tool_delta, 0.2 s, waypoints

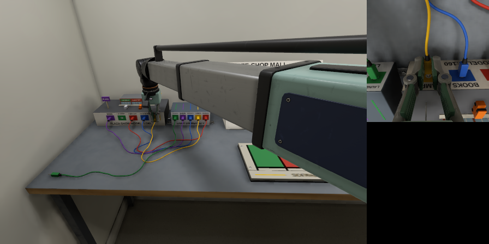R -140 365 686, 0 100 7, -100 0 4, 11. Base. Camera 421, -2 49 87, 100 3 0

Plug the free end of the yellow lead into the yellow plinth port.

R478501502500499500489
